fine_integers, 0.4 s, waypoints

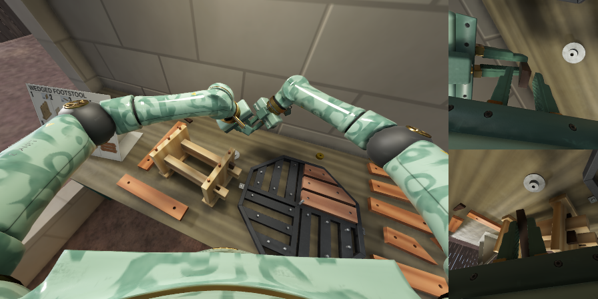R 570 -94 171, -1 57 -82, -82 -48 -32, 14. L 547 -64 206, 40 -44 -80, -25 79 -56, 31. Base. Camera 119 2 616, 61 2 -80, 3 -100 0
56953,-9359,17085,-22966,11907,3843,1423,54656,-6441,20590,-5159,26559,-7646,3079,0,0,0

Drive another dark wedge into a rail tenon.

56947,-9370,17075,-22965,11907,3847,20,54603,-6450,20537,-5114,26482,-7649,614,4,6,1
